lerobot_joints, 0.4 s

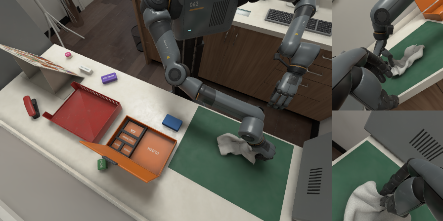R joints 57 6 -51 54 49 -49 -1, 672 109 44, 0 1 -100, 64 77 1, 0, tips 17 37 122, 24 53 125, 6 55 125, -13 47 121. L joints -6 77 -15 134 60 -33 8, 489 223 148, 20 -17 -97, -75 61 -26, 36, tips 17 -21 123, 26 -73 125, 6 -73 125, -15 -73 121. Torso joints 796. Base. Camera 747 -298 800, -45 5 -89, 22 97 -5
{"right_j1.pos": 56.8, "right_j2.pos": 5.7, "right_j3.pos": -51.4, "right_j4.pos": 53.5, "right_j5.pos": 48.8, "right_j6.pos": -49.3, "right_j7.pos": -1.4, "right_grip.pos": 0, "right_thumb_x.pos": 17.1, "right_thumb_y.pos": 37.5, "right_thumb_z.pos": 122.5, "right_index_x.pos": 23.9, "right_index_y.pos": 52.6, "right_index_z.pos": 125.5, "right_middle_x.pos": 5.6, "right_middle_y.pos": 54.9, "right_middle_z.pos": 125.2, "right_ring_x.pos": -12.6, "right_ring_y.pos": 47.4, "right_ring_z.pos": 120.5, "left_j1.pos": -6.5, "left_j2.pos": 77.0, "left_j3.pos": -14.7, "left_j4.pos": 133.7, "left_j5.pos": 59.8, "left_j6.pos": -32.7, "left_j7.pos": 8.3, "left_grip.pos": 38, "left_thumb_x.pos": 16.7, "left_thumb_y.pos": -20.5, "left_thumb_z.pos": 123.3, "left_index_x.pos": 25.9, "left_index_y.pos": -73.3, "left_index_z.pos": 124.7, "left_middle_x.pos": 5.6, "left_middle_y.pos": -73.1, "left_middle_z.pos": 124.9, "left_ring_x.pos": -14.9, "left_ring_y.pos": -73.4, "left_ring_z.pos": 121.3, "t1.pos": 796.2, "forward.pos": 0.0, "left.pos": 0.0, "turn_left.pos": 0.0}

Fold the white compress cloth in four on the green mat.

{"right_j1.pos": 56.7, "right_j2.pos": 5.1, "right_j3.pos": -51.6, "right_j4.pos": 52.1, "right_j5.pos": 49.0, "right_j6.pos": -48.4, "right_j7.pos": -2.1, "right_grip.pos": 33, "right_thumb_x.pos": 17.2, "right_thumb_y.pos": 18.1, "right_thumb_z.pos": 123.3, "right_index_x.pos": 26.1, "right_index_y.pos": 74.3, "right_index_z.pos": 125.4, "right_middle_x.pos": 5.6, "right_middle_y.pos": 71.3, "right_middle_z.pos": 123.8, "right_ring_x.pos": -15.0, "right_ring_y.pos": 72.4, "right_ring_z.pos": 122.3, "left_j1.pos": -6.5, "left_j2.pos": 77.0, "left_j3.pos": -14.7, "left_j4.pos": 133.7, "left_j5.pos": 59.8, "left_j6.pos": -32.7, "left_j7.pos": 8.3, "left_grip.pos": 37, "left_thumb_x.pos": 16.8, "left_thumb_y.pos": -20.7, "left_thumb_z.pos": 123.3, "left_index_x.pos": 25.6, "left_index_y.pos": -72.7, "left_index_z.pos": 124.6, "left_middle_x.pos": 5.6, "left_middle_y.pos": -73.2, "left_middle_z.pos": 124.9, "left_ring_x.pos": -14.7, "left_ring_y.pos": -73.4, "left_ring_z.pos": 121.3, "t1.pos": 796.2, "forward.pos": 0.0, "left.pos": 0.0, "turn_left.pos": 0.0}
